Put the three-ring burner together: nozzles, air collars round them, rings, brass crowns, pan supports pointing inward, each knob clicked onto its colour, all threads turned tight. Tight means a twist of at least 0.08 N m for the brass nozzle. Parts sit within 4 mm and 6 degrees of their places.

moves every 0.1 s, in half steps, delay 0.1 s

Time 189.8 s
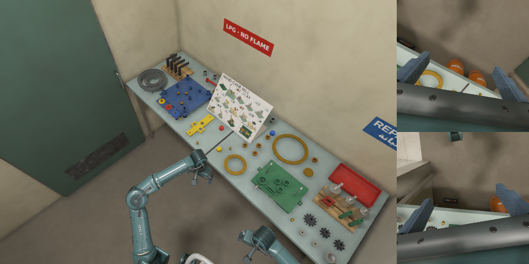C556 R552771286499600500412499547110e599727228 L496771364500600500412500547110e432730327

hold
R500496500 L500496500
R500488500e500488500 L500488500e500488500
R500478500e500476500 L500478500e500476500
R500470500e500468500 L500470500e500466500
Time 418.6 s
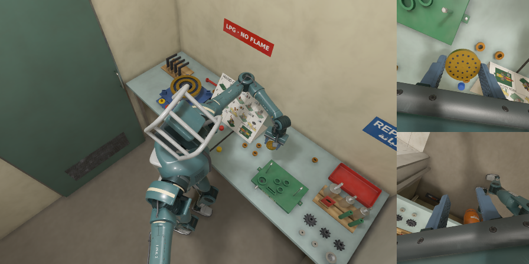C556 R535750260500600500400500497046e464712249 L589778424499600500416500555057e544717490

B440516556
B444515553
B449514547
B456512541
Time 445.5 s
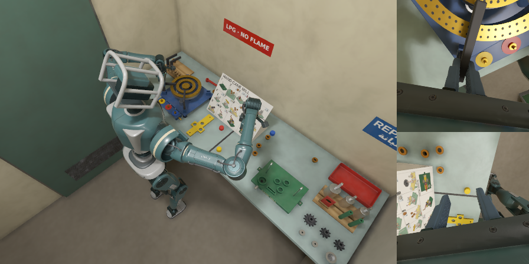C556 R557750418500600500453500412046e533712349 L432795556499600500496500400012e361721541

hold
L500504500498500499510
L500504500498500499508
hold
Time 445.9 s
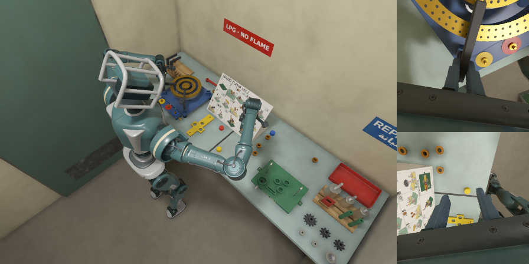C556 R557750418500600500453500412046e533712349 L432795556500600499495499400020e361721541

hold
L500492500
L500464500
L500438510500494500500
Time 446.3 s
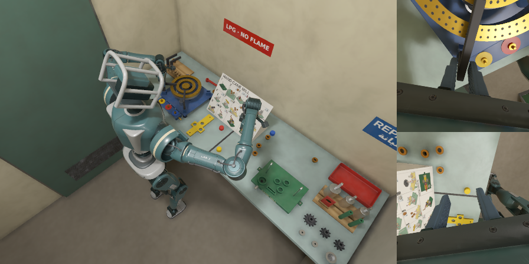C556 R557750418500600500453500412046e533712349 L432792556500600499495499400020e360721541

L495438539500476503500
L488456572499456504500
L487488593499444504500e528488509
L485516602498440506500
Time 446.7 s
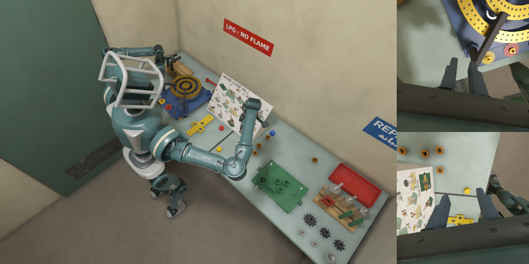C556 R557750418500600500453500412046e533712349 L431783570498600498525499403020e363718542

L483524598498442506500
L483524588499448504500
L489520574500456503500
L492516554500466503500
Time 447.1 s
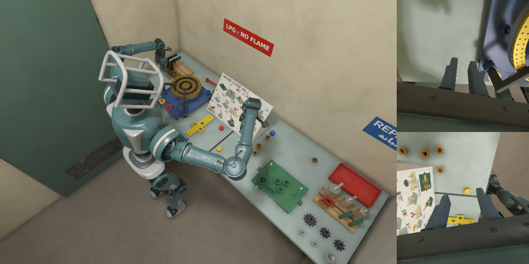C556 R557750418500600500453500412046e533712349 L428787589496600495561498421020e373719545

L497510528500482503500
hold
L500500500
hold
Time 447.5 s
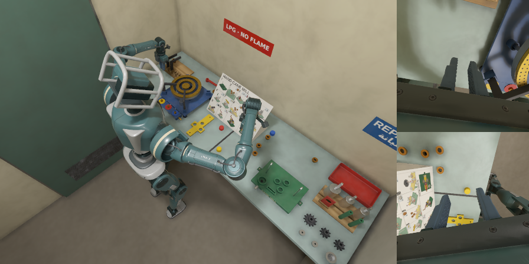C556 R557750418500600500453500412046e533712349 L427788593495600494567499426020e376720545

B502501500
B510503500
B523508501
L502504504 B536513502
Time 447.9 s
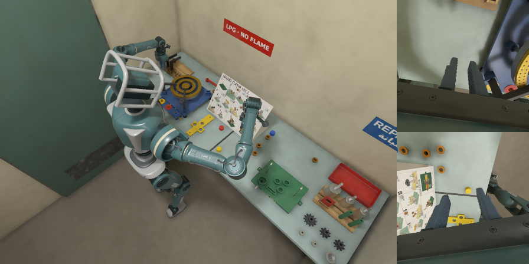C556 R559750422500600500453500412046e535712354 L429788596496600495567499426020e378720549

B547516502
B551518502
B549517502
B543515502
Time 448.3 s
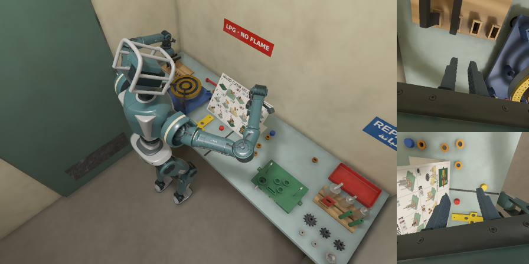C556 R570750444500600500453500412046e546712375 L439789617495600494567499426020e388720569

B532511502
B518506501
hold
hold
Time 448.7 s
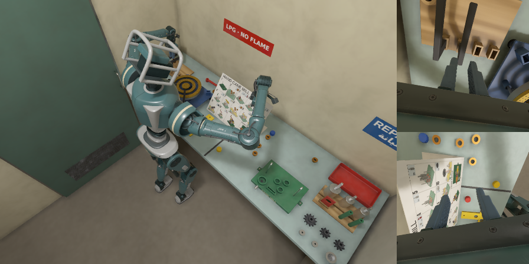C556 R575750454500600499454499411046e551712384 L443789627495600494568499426020e392720578

hold
hold
hold
hold
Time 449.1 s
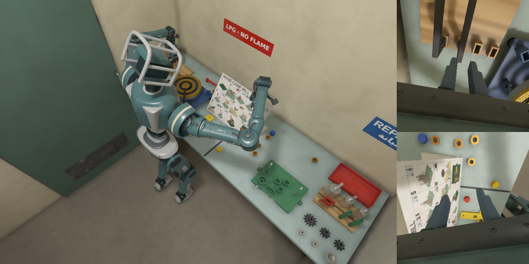C556 R575750453500600500454500411046e551712383 L443789626495600494568499426020e392720577

hold
L499520504500500500511
L498542509
L498550506
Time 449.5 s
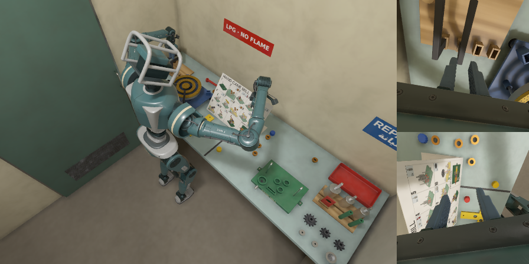C556 R575750453500600500454500411046e551712383 L443793627495600494568499426030e393722578

L499546502
L500536500
L500526500
L500514500
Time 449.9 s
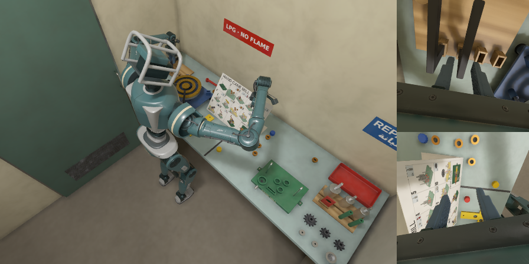C556 R575750453500600500454500411046e551712383 L443801627495600494568499426031e395725578

hold
hold
L500500500500500500469
hold
hold
